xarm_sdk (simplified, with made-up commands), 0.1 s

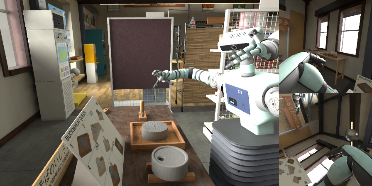R 536 -234 288, 64 63 -44, 13 48 87, 81, tips 13 -10 103, 18 89 104, 3 90 105. L 451 374 457, 82 -24 -52, -45 -84 -31, 81, tips 13 10 103, 18 -89 104, 3 -89 105. Base. Camera 784 857 517, -13 -96 -26, -99 14 -2
right.set_servo_cartesian([536.4, -234.1, 287.6, 117.1, 13.1, 140.9])
right.set_gripper_position(850)
right.move_thumb(12.6, -10.4, 103.3)
right.move_index(17.8, 89.0, 104.3)
right.move_middle(3.4, 89.7, 105.3)
left.set_servo_cartesian([451.1, 374.0, 457.1, -149.3, -52.7, -53.3])
left.set_gripper_position(850)
left.move_thumb(12.7, 10.3, 103.3)
left.move_index(17.8, -89.0, 104.3)
left.move_middle(3.4, -89.5, 105.3)
base.move(0.0, 0.0, 0.0)

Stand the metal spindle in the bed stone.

right.set_servo_cartesian([547.7, -256.2, 266.6, 119.2, 2.0, 136.0])
right.move_thumb(12.6, -10.3, 103.3)
right.move_middle(3.4, 89.6, 105.3)
left.set_servo_cartesian([451.2, 374.2, 457.0, -149.4, -52.7, -53.2])
base.move(0.0, 0.2, 0.0)
